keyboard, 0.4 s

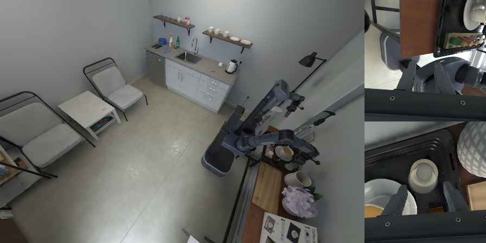R 1179 1060 384, 13 99 -11, -68 1 -73, 61. L 1310 980 913, -32 82 -48, -44 -57 -69, 31. Base. Camera 2167, 7 79 61, 100 -9 0

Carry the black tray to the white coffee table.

R> a65 f5 w6 i11 q5 l5 x30 L> a2 f54 s74
